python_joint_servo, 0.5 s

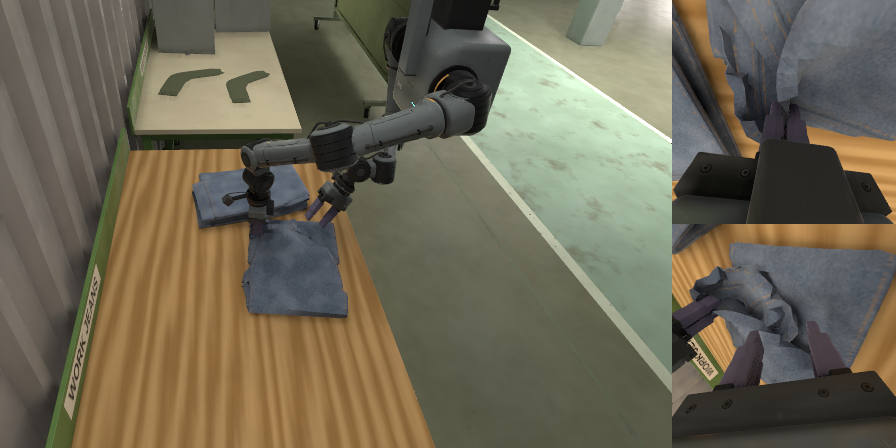R joints -4 -2 -68 103 72 -55 -106, 333 83 889, 57 16 -80, -81 -7 -59, 51. L joints 80 16 -115 73 -56 1 -39, 515 90 861, -1 -9 -100, 14 99 -9, 7. Torso joints 518. Base. Camera 592 1172 1810, -22 -74 -64, -97 19 12
right.servo_j([-0.077, -0.041, -1.182, 1.793, 1.250, -0.966, -1.847])
right.gripper.move(0.051)
left.servo_j([1.393, 0.280, -2.015, 1.280, -0.975, 0.026, -0.679])
left.gripper.move(0.007)
torso.move(0.518)
base.move(0.000, 0.000, 0.000)

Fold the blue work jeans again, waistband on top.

right.servo_j([0.016, -0.022, -1.127, 1.903, 1.394, -1.310, -2.045])
right.gripper.move(0.062)
left.servo_j([1.392, 0.279, -2.016, 1.277, -0.974, 0.026, -0.680])
left.gripper.move(0.006)
